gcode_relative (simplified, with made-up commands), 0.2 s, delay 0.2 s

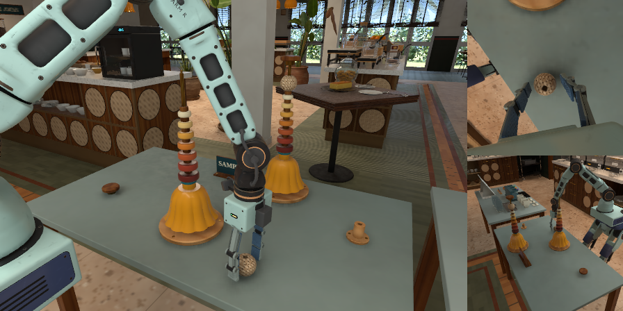R 388 -254 34, 1 3 -100, 98 -20 0, 74. Base. Camera -106 -493 524, 81 44 -38, 48 -88 0

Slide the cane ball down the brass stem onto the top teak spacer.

G91 G1 X0.0 Y0.1 Z0.4 A0.0 B0.0 C0.0 S41.1
